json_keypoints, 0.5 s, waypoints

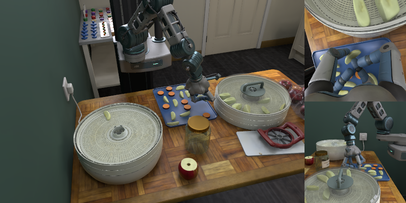R 451 266 52, -19 28 -94, 53 -78 -34, 12, tips 0 -35 163, 20 0 125, 0 -3 147, -20 0 125. Base. Camera 1352 -114 772, -79 12 -60, 18 98 -5
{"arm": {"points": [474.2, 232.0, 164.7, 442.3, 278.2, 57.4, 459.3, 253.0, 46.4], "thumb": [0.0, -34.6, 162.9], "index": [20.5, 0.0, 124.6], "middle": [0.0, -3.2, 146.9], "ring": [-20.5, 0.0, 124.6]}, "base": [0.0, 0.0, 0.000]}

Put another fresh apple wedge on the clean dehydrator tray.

{"arm": {"points": [516.8, 150.2, 237.4, 485.4, 170.9, 123.0, 503.2, 163.0, 118.4], "thumb": [0.0, -32.0, 161.8], "index": [20.5, 0.0, 124.5], "middle": [0.0, -6.8, 144.3], "ring": [-20.5, 0.0, 124.5]}}
